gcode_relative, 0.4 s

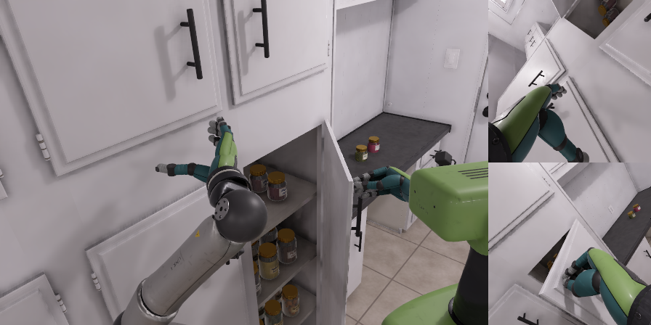R 455 -51 258, 42 89 -18, 91 -42 1, 0, tips 15 41 124, 21 51 126, 4 50 125, -12 51 122, -27 53 109. L 404 350 461, 76 63 14, -63 77 -2, 96, tips 16 23 117, 21 -117 117, 4 -118 119, -12 -118 115, -28 -115 94. Camera -210 387 742, 86 -20 -47, -27 -96 -9

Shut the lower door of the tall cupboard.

T1 G91 G1 X38.9 Y86.1 Z0.6 A0.2 B0.1 C-12.7 S0.2
T1 M100 (thumb) 1.6 19.6 -9.4
T1 M100 (index) -1.5 -11.2 -5.4
T1 M100 (middle) 0.8 -6.0 -2.6
T2 G91 G1 X0.1 Y0.0 Z0.0
